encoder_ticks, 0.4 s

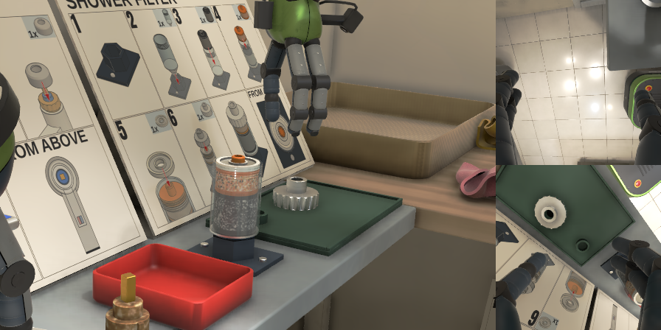R joints -24 16 79 -33 -77 -117, 571 -57 992, -4 3 -100, -80 60 5, 75, tips 0 -47 146, 12 46 147, -12 45 147. L joints 52 22 68 23 -115 32, 426 581 977, 14 10 -99, -15 -98 -12, 126, tips 0 75 145, 12 -74 147, -12 -74 147. Torso joints 834. Base. Camera 105 791 1179, 50 -83 -25, -84 -53 5
1771,2228,2951,1673,1170,722,75,0,-47,146,12,46,147,-12,45,147,2635,2300,2822,2311,734,2413,126,0,75,145,12,-74,147,-12,-74,147,834,0,0,2048

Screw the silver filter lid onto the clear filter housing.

1847,2233,2830,1681,1281,748,65,0,-40,145,12,39,146,-12,39,146,2635,2301,2822,2311,734,2413,126,0,75,145,12,-74,147,-12,-74,147,834,0,0,2048
